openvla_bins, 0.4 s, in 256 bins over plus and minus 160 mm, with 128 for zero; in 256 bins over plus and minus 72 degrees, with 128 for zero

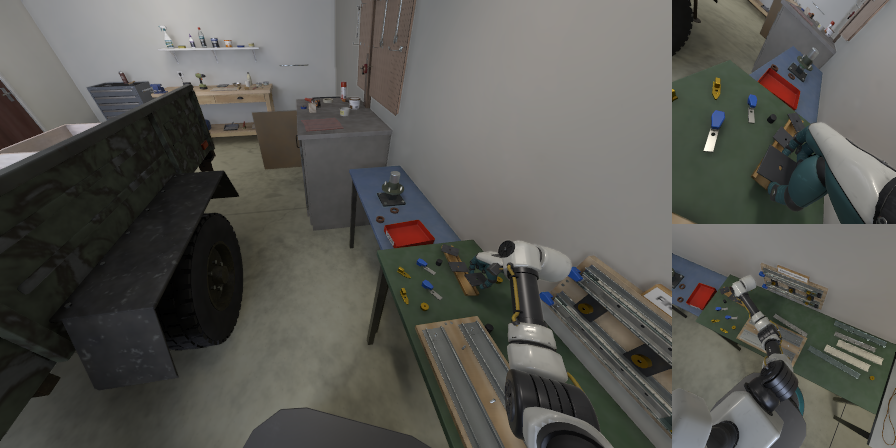R 463 178 733, 0 77 64, -14 -63 76, 26, tips 15 19 124, 15 75 125, 6 45 63, -10 42 56, -22 42 50. Base. Camera 697, -1 -76 -65

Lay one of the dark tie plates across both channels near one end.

126 128 123 128 128 128 28 128 128 128 128 128 128 128 128 128 128 128 128 128 128 128 57 153 128
